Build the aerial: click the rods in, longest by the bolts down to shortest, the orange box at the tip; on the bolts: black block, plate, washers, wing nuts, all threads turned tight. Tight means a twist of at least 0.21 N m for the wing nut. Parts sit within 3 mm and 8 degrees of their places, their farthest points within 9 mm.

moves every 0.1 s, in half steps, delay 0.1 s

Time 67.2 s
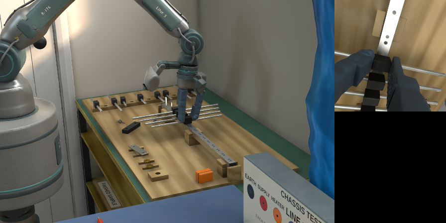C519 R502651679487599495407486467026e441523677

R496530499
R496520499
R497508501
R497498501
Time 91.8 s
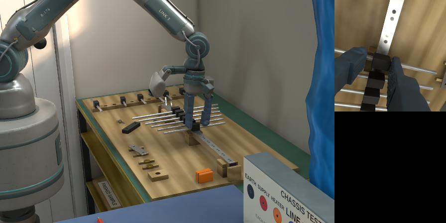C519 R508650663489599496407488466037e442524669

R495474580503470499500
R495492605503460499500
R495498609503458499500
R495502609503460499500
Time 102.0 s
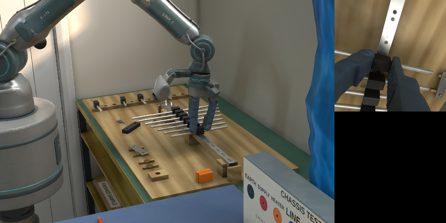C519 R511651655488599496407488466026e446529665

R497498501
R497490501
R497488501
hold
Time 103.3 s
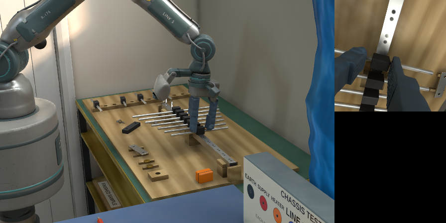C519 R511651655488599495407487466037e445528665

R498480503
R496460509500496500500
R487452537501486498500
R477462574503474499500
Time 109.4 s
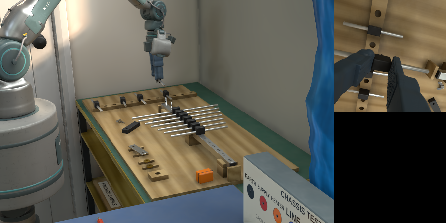C519 R482639768503600492526492404026e421522721

R529496387498540499500
R529496387498540499500
R527498386498538499500
R527496386500538500500
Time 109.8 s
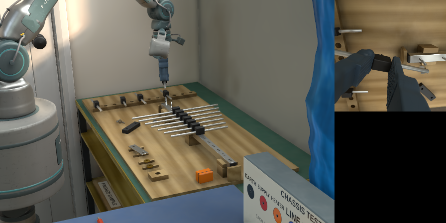C519 R488637747500600491500491400026e423517710

R527498386500540500500
R529496387498540499500
R529496387497538501500
R529496387497538501500
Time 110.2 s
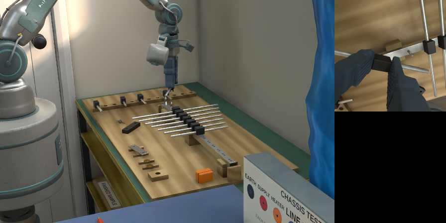C519 R493637724498600492473492404026e426515699

R529498387500538500500
R529498387498538499500
R528498389498538499500
R528498389498538499500
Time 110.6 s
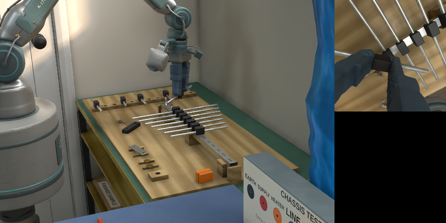C519 R500637702495600493448492415026e430514688

R528498389500540500500
R528498389500540500500
R528498389498538499500
R528496389498538499500
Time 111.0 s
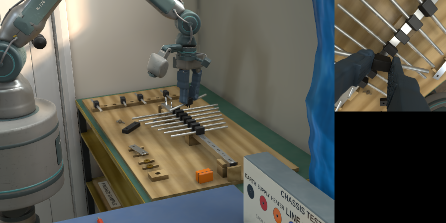C519 R505637680493600495427492432026e434516677

R528498389497538501500
R529500392498538499500
R525512404498534499500
R518522423498528499500
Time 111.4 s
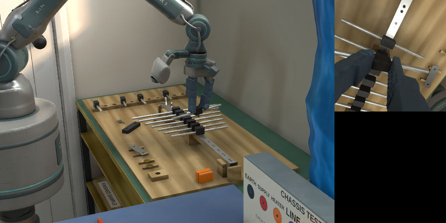C519 R511637657492600496412491454026e438520666

R511534454498516499500
R504536483498506499500
R498526499
hold
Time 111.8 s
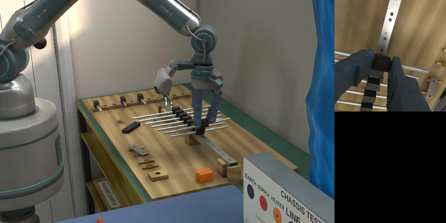C519 R514643646492600497406491466026e442525660

hold
hold
hold
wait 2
R497498505
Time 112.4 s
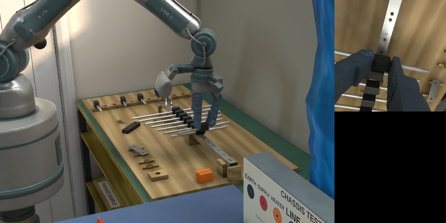C519 R514645646492600497406491466026e443526660

hold
hold
hold
R499506502498500503500
R500516500497500508500
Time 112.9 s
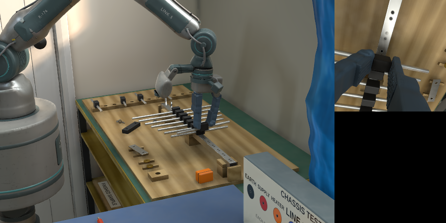C519 R514645647492600497406491466026e443526660

R500522500497500508500
R498518499
R496520502
R496524502
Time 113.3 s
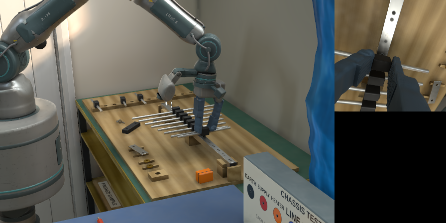C519 R515649647487599495407487466026e446530660

R496528502
R496530499
R494532501
R494530501
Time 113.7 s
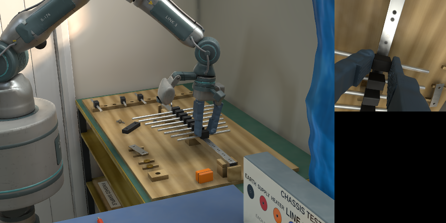C519 R514651647488599495407487466026e447531660

R494520501
R497508501
R497496501
R497488501
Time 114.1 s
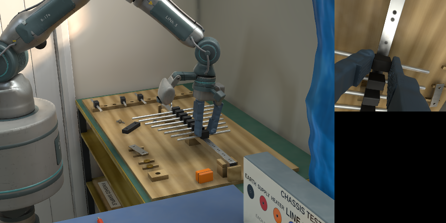C519 R514651647488599495407487466026e447531660

R497486501
hold
hold
hold
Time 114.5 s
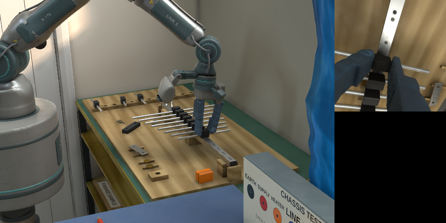C519 R514650646488599495407487466026e446530661

hold
R498500503
R498504503502500501511
hold
hold
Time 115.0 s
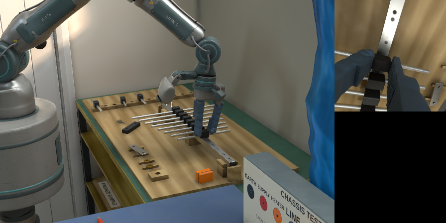C519 R514651647487599495407487466026e447530660

hold
R497496501
R496478502
R490460508500496500500
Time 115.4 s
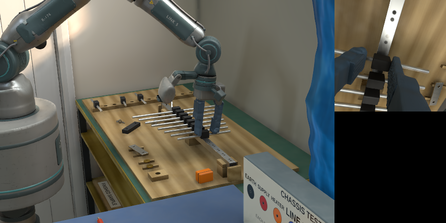C519 R514650647487599496407486466037e447530660

R467458536501484498500
R443472565501472498500
R426486586501464498500
R422496590503462499500
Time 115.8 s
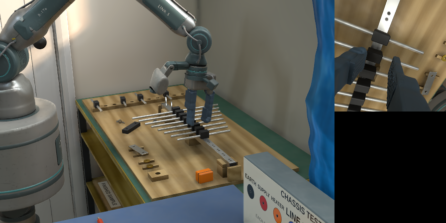C519 R509644653488599495411487457037e441523664

R420502588506462499500
R420502588506462499500
R422500590503462499500
R422502590503462499500
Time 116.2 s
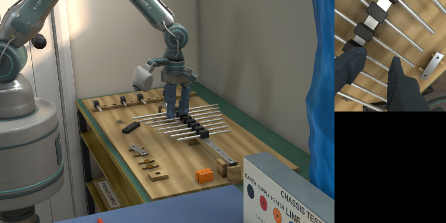C519 R492645673492599494427490432037e432514673

R422502590503462499500
R420502588503462499500
R420502588503462499500
R420502588503462499500
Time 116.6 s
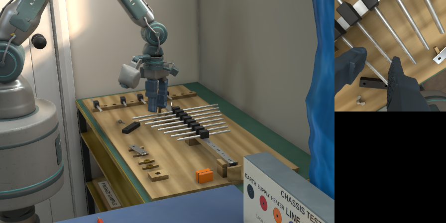C519 R476646691494600493448491415037e423508682

R422502590503462499500
R422502590502462501500
R423502588502462501500
R423502588502462501500
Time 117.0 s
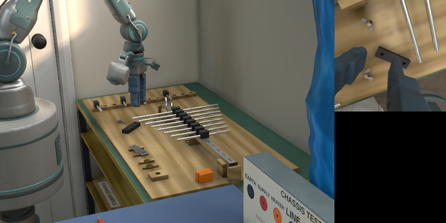C519 R463646706497600493469492405037e414504691

R421502587503462499500
R422502590503462499500
R422502590500460500500
R422504590500460500500
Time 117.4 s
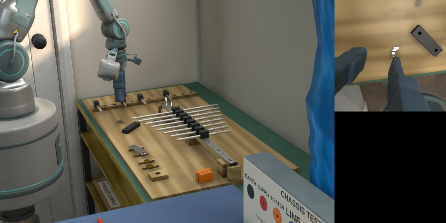C519 R445647726500600492498492400037e406503700

R421504587500462500500
R421504587502464501500
R425506585502464501500
R433512576502466501500
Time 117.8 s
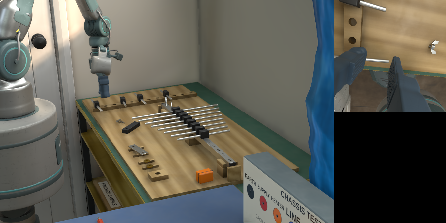C519 R430648744503600491525491404037e398503710

R455524550500478500500
R479532524502490501500
R496526507
R500510500502500501500
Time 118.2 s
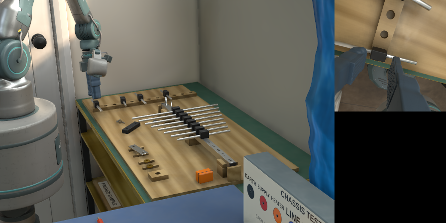C519 R422654753504600492538491408037e395507719

hold
hold
hold
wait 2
R501498496
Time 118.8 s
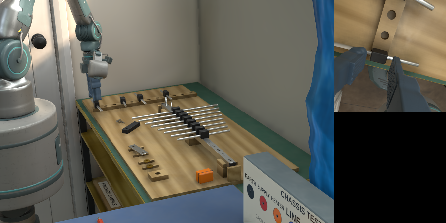C519 R422654753504600492538491408037e395507720

hold
hold
hold
R497510501
R498522503
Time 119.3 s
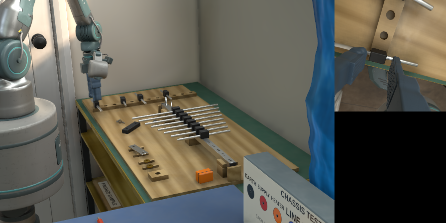C519 R423654753504600492538491408037e395507720

R497530505
R496526502
R497516501
hold
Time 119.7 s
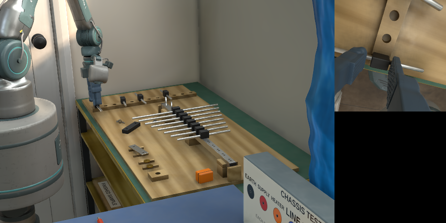C519 R422660754504600492538491408037e397511724

R498502499500502500490
R498502499500502500490
R498502499500500500490
hold
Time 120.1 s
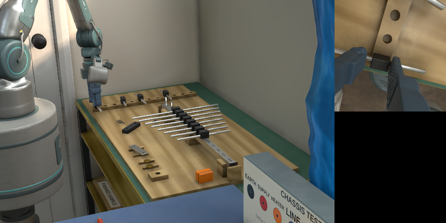C519 R422660754504600492537491408037e398511724

R498502496500500500490
R498502496500500500490
R498502496500500500490
hold
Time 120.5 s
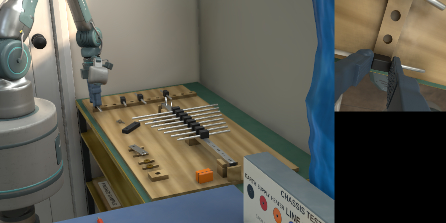C519 R422660754504600492538491408027e398511724

hold
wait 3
R499478497
R503454492500502500500
R518432476500508500500
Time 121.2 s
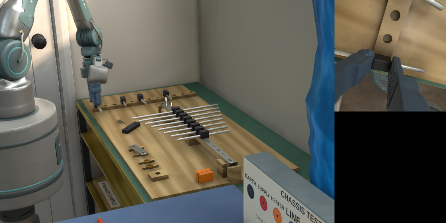C519 R422658754504600492538491408026e397511723

R535430451500518500500
R556448429500528500500
R568472415500534500500
R575488408497536501500
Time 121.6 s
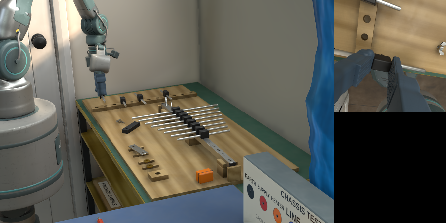C519 R430647744502600493524492403026e396503711

R576492407498536499500
R575492405498536499500
R575490405498538499500
R576490404497538498500
